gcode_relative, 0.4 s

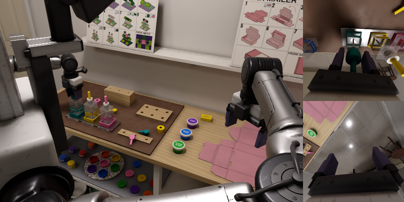R 560 -187 327, 0 0 -100, 0 -100 0, 94. L 272 597 138, 0 0 -100, 44 -90 0, 47. Base. Camera 70 -513 728, 44 74 -51, 87 -50 1

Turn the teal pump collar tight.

T2 G91 G1 X0.4 Y-0.1 Z0.1 A0.0 B0.0 C48.6 S47.3
